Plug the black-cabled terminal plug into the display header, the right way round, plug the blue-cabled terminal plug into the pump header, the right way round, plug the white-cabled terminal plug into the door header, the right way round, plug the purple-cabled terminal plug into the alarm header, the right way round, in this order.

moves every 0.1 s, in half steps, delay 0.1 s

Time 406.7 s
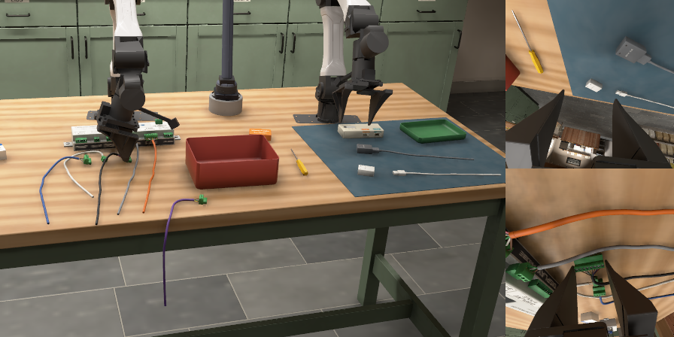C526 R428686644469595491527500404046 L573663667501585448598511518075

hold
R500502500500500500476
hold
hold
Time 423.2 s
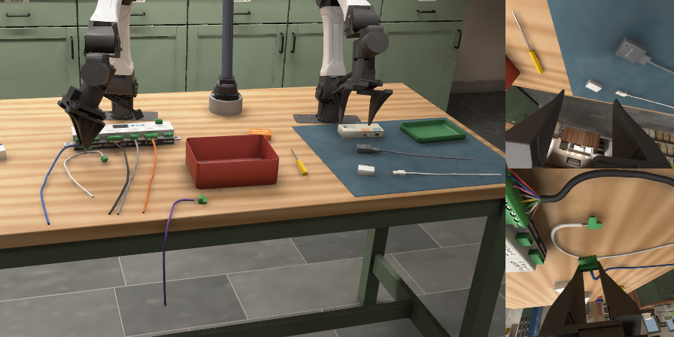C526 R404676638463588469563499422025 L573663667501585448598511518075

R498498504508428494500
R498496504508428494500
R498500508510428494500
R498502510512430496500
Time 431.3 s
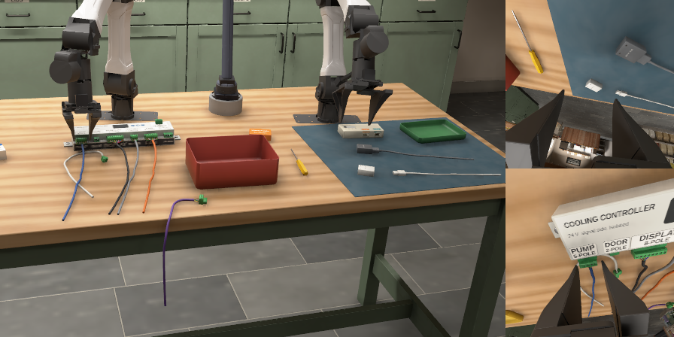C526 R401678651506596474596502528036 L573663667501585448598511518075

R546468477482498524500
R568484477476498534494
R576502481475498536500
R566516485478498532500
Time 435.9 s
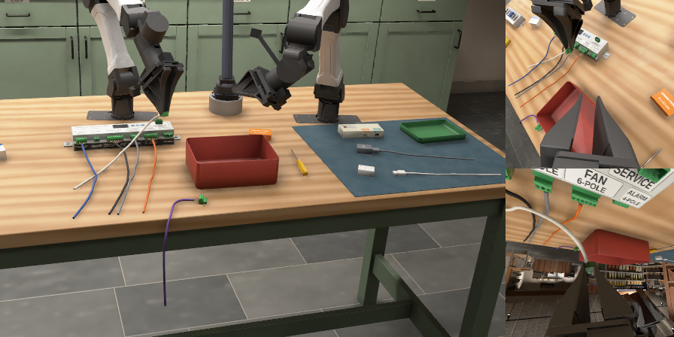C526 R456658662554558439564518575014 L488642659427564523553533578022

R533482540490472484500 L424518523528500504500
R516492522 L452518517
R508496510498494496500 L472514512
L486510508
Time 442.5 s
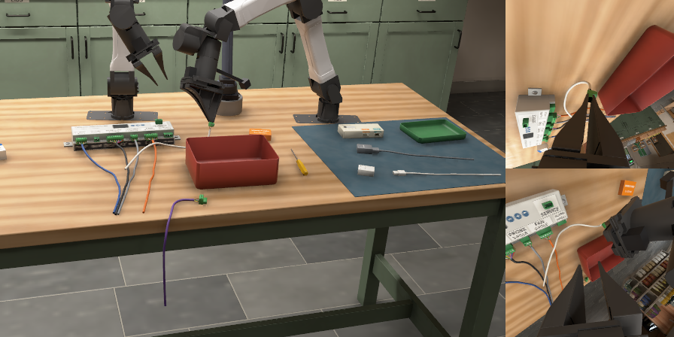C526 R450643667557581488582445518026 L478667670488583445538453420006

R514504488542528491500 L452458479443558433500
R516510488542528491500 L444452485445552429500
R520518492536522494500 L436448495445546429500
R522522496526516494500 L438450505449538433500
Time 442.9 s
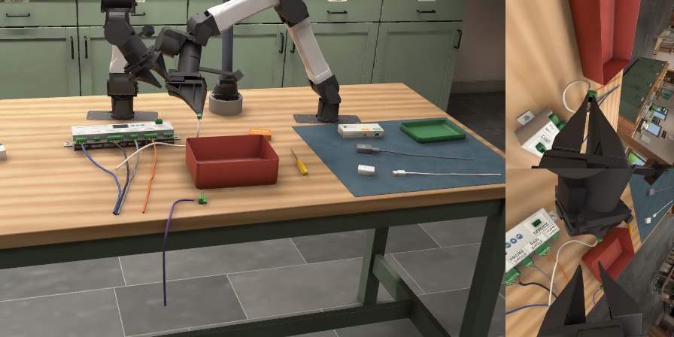C526 R453644664560580499579440487026 L469659666497560420477422442006

R518520498516510496500 L446460511459528447500
R512516500 L462474511471518462500
R508510500504502500500 L478488506484510480500
hold
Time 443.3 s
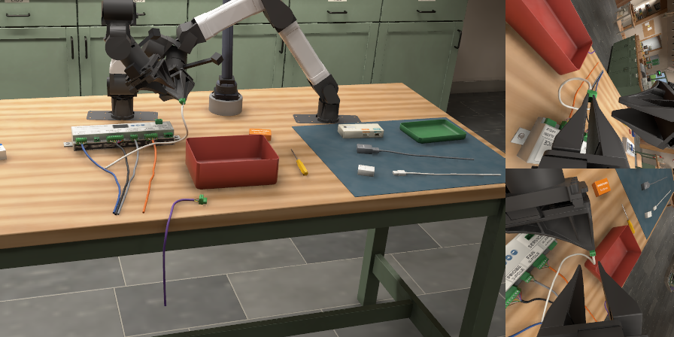C526 R455647664562579503577440477026 L460652668499539408443424469006

R502504500
hold
R504506500 L498506502
R510512500504496498500
R518520500508494496500
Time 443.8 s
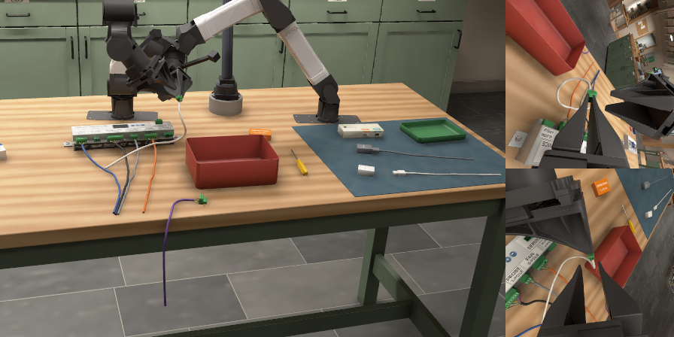C526 R456648664562579503577441476026 L460651668498538407442424470006

R524526500508496494500
R526528500504498496496
R518522500502498498500
R512514500
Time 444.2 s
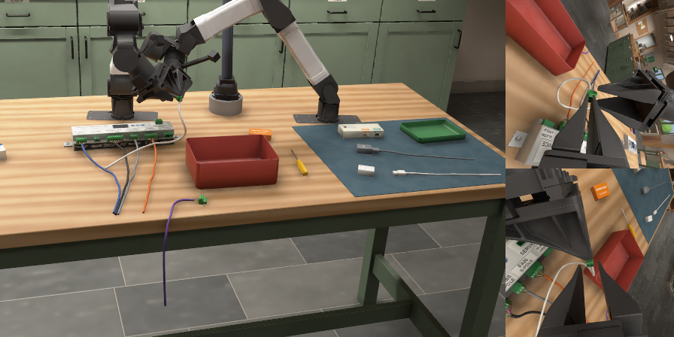C526 R460652664564577508576439476022 L460651668498538407442424470006

R506508500
hold
hold
R502504500502500500485
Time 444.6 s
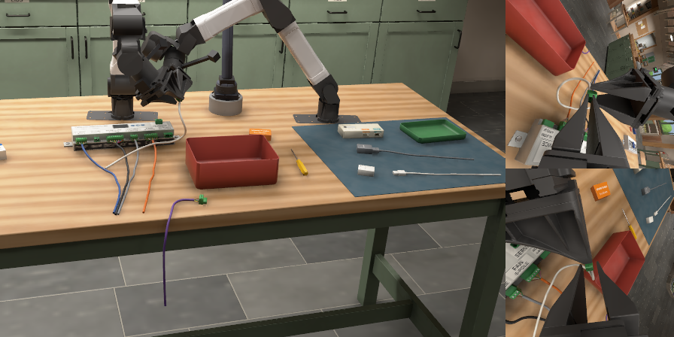C526 R461653664564577508576439477022 L460651668498538407442424470006

hold
hold
hold
R502504500500500500495
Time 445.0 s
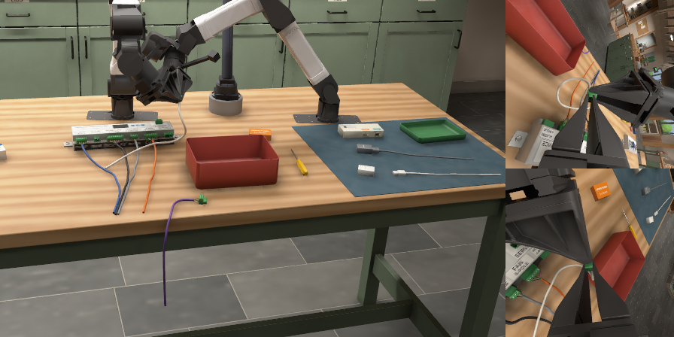C526 R461653664564577508576439476010 L460651668498538407442424470006

hold
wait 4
L498504502498500498507
L496504502500500498510
L498502502500500498506
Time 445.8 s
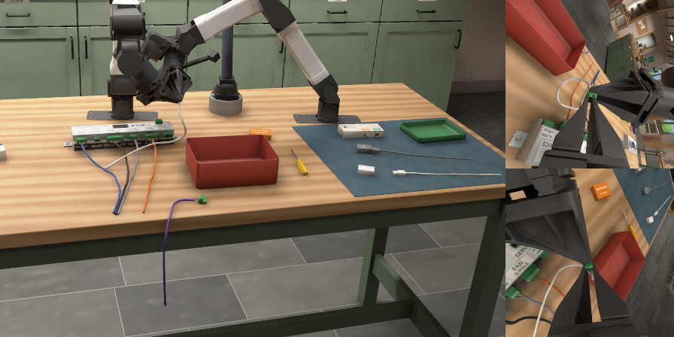C526 R461653664564577508576439476009 L460651668498538407442424470016

hold
L498494508498500500504
L500488520
L501482542
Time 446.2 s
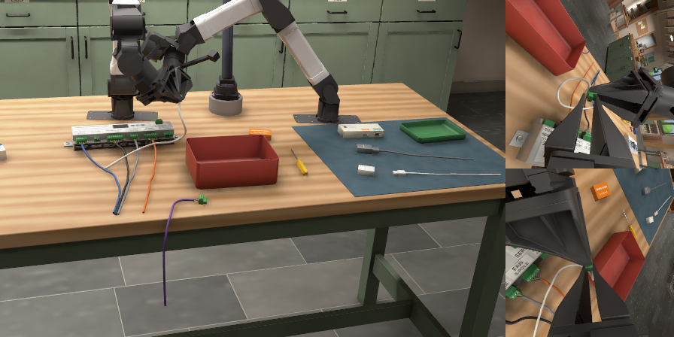C526 R461653664564577508576439476009 L460650669498537407442424471016

R500504498 L501476562
R488510490494498506500 L501464576500500502500
R472522480486494512500 L507462576502498504500
R448538469476490520500 L527474544510488510500
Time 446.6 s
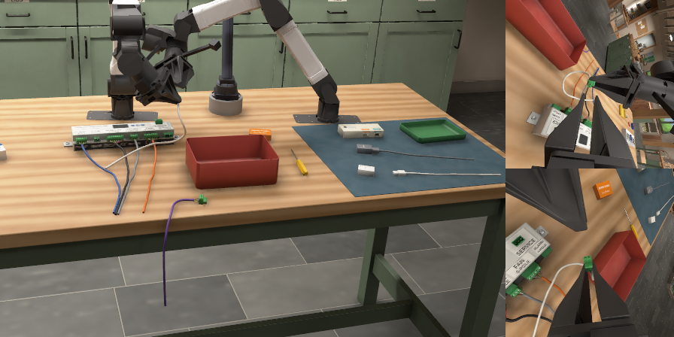C526 R459655663561579506579441480009 L460644683498538408443424470016

R427552459470486528500 L548490501516478520500
R411558457466482534500 L569510457524466530500
R401558457467478538500 L585524425529458540505
R393554459469478540500 L601526409529452550500
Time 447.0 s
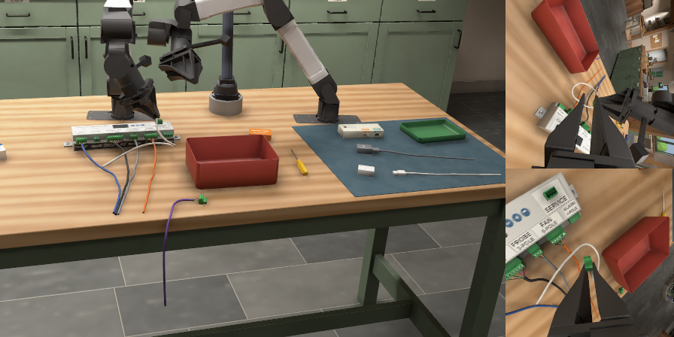C526 R442666654542591493591458502009 L472646677508553415466422448021

R389550462473478542500 L607524413527450554512
R390544466479478542500 L605524423525450558500
R394538471481480542500 L603526433523450560513
R410532485484484534500 L603524443521448560500
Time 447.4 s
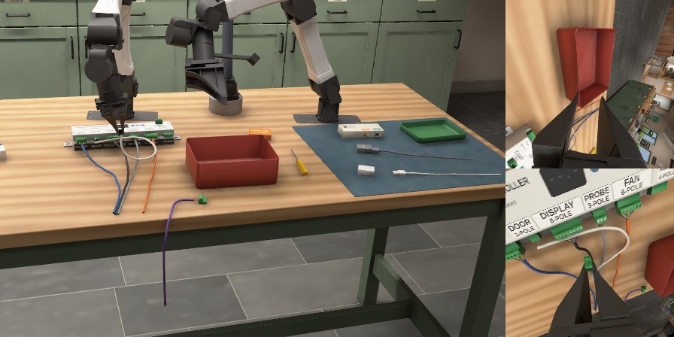C526 R421674647517597481597488521009 L494652660511570430518429432046

R432530501488488526500 L601520449517448562513
R458526513492494514500 L599514457513448564500
R478522518 L600510467511450564512
R490516516498500500500 L598506475507450564500
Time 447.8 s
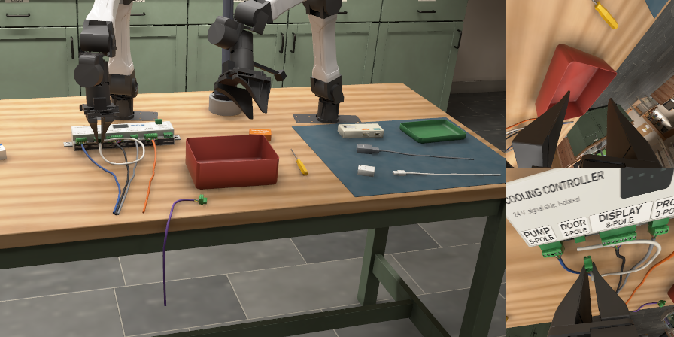C526 R412680649507597477596499527009 L514655650502580440567455442071

R494510514 L594502479503452566504
R496504510 L588498485497454564500
R496500508 L580494491495458558500
R496500504 L562492497495468546500
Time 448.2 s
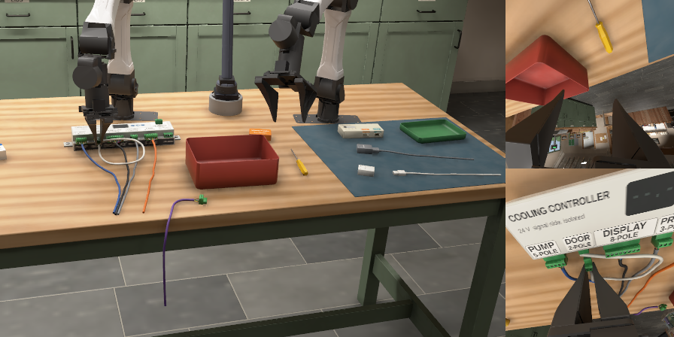C526 R411681650507597476596499527009 L532655647488577438594490469075

L542492499494478532500
L524496500496488518500
hold
hold
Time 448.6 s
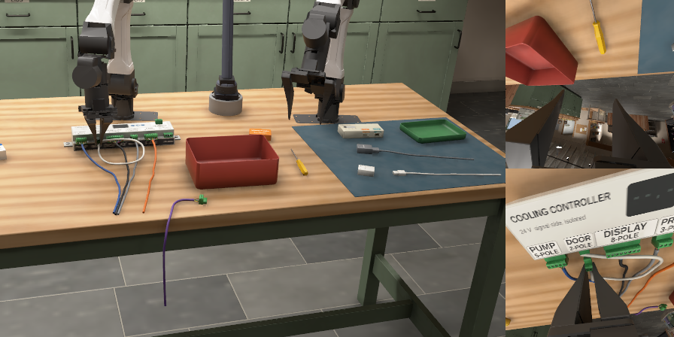C526 R411681651507597476596499527009 L538655646483574435598504478075

hold
R494502498504498502500 L500498502
R490502496508498502500
R486504494510498502500
R482504494508498502500
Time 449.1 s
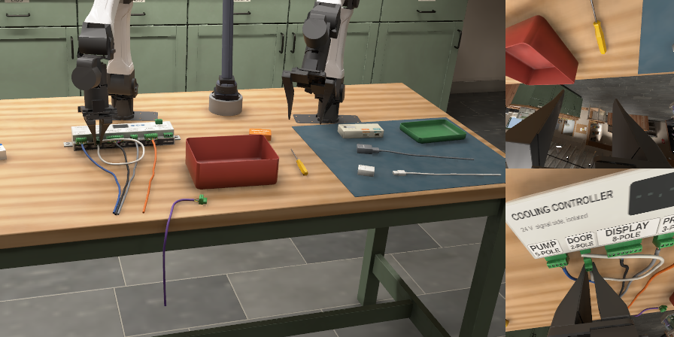C526 R410681650507598479596499528009 L538654646483574435598504478075

R484502498
R488500504502498500500
R490500510
R492500512
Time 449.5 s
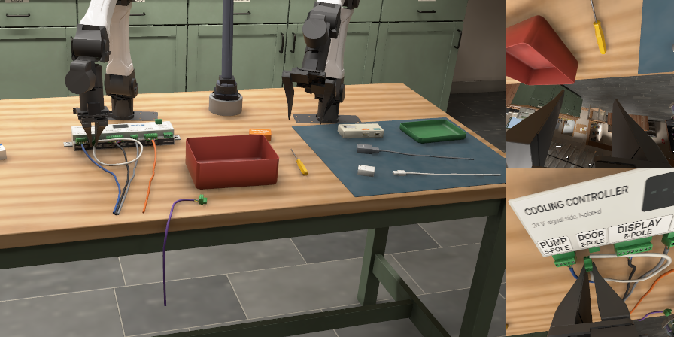C526 R407682650507598481596498529009 L538654646483574435598504478075

R496498514
R498498512
hold
hold
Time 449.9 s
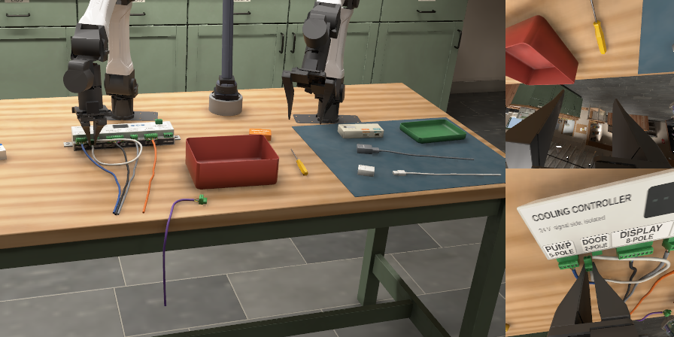C526 R407681651507598481596499529009 L538654646483574435598504478075

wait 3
R502500506502500502500
R506502506504502502500
R510500508
R514500510504502502500
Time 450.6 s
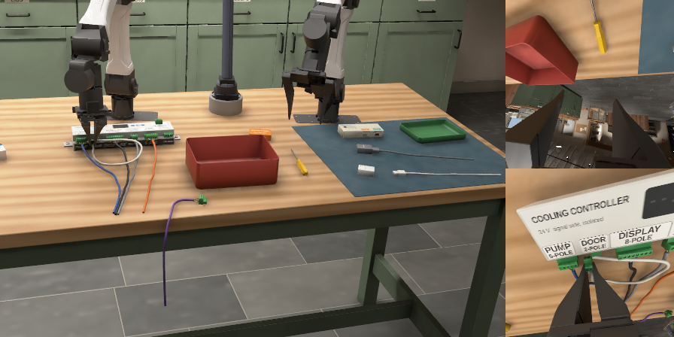C526 R408681651506598482596499528009 L538654646483574435598504478075

R516500508502502502500
R516500506500502500500
R518500506
R518500506500500500500
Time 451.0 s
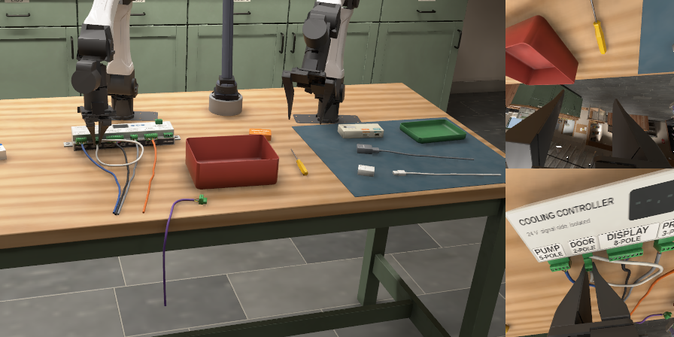C526 R411681652505598482596500527009 L538654646483574435598504478075

R516500508
R514500508
R508502504
R500502500504500496500
